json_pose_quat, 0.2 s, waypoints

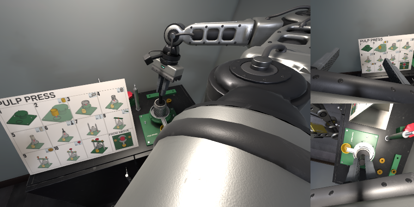R 276 -410 206, 7 23 -97, 96 -27 1, 15. L 425 150 423, 69 -61 -39, -72 -63 -30, 110. Base. Head -57 47. Camera 83 -67 552, 37 -57 -73, -84 -54 0
{"right": {"position": [0.276, -0.410, 0.206], "rotation": [0.070, -0.790, -0.601, -0.099], "gripper": 0.015}, "left": {"position": [0.425, 0.150, 0.423], "rotation": [0.106, 0.722, -0.416, 0.542], "gripper": 0.110}, "base": [0.000, 0.000, 0.000], "head": [-0.998, 0.819]}

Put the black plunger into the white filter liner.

{"right": {"position": [0.276, -0.409, 0.195], "rotation": [0.075, -0.790, -0.600, -0.099], "gripper": 0.009}, "left": {"position": [0.425, 0.149, 0.423]}}
